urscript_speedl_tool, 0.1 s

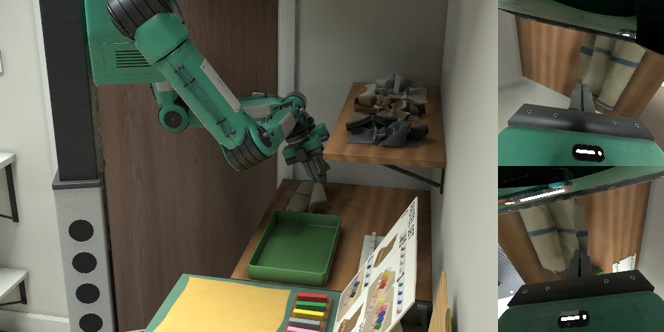R 190 734 1832, 40 91 -9, 88 -41 -21, 2. L 219 729 1935, 42 90 -10, -88 43 21, 2. Base. Camera 1629, 0 35 94, 100 1 0

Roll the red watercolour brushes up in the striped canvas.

speedl(in_tool([-0.001, -0.064, -0.043, -0.05, 0.01, 0.00]), a=5) # right
rq_move(255) # right
speedl(in_tool([-0.010, 0.080, -0.047, 0.00, 0.00, 0.00]), a=5) # left
rq_move(255) # left
set_base([0.000, 0.000, 0.00])
